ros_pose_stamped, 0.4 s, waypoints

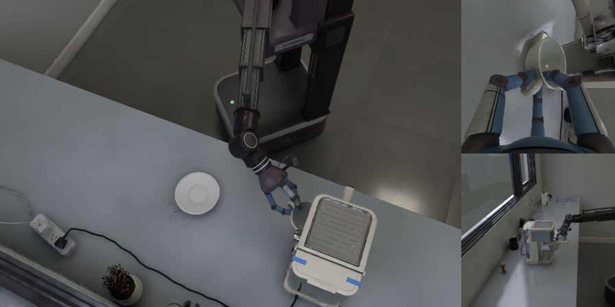R 284 828 99, -34 80 -49, 70 57 44, 18, tips 0 -16 146, 12 7 146, -18 9 146. Camera 530 1153 1262, -10 -44 -89, -93 35 -7
pose: {position: {x: 0.2843, y: 0.8278, z: 0.0991}, orientation: {x: -0.271, y: -0.820, z: -0.378, w: 0.335}}
gripper: {position: 0.0177}
thumb: {thumb_x: 0.0000, thumb_y: -0.0163, thumb_z: 0.1456}
index: {index_x: 0.0117, index_y: 0.0073, index_z: 0.1461}
middle: {middle_x: -0.0183, middle_y: 0.0092, middle_z: 0.1455}

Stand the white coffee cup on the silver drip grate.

pose: {position: {x: 0.2566, y: 0.8905, z: 0.1001}, orientation: {x: -0.305, y: -0.807, z: -0.391, w: 0.321}}
gripper: {position: 0.0029}
thumb: {thumb_x: 0.0000, thumb_y: -0.0128, thumb_z: 0.1440}
index: {index_x: 0.0054, index_y: 0.0034, index_z: 0.1425}
middle: {middle_x: -0.0137, middle_y: 0.0077, middle_z: 0.1438}
